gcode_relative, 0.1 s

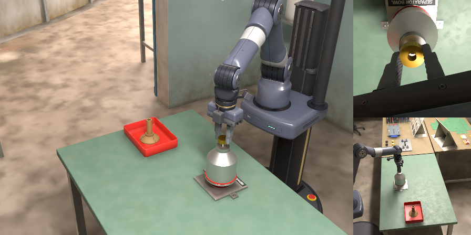R 569 149 195, 0 0 -100, -4 100 0, 33. Camera 1508 890 990, -60 -61 -52, -72 70 0

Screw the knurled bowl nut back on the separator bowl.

G91 G1 X-0.2 Y0.3 Z-1.8 A0.0 B0.0 C0.0 S0.0
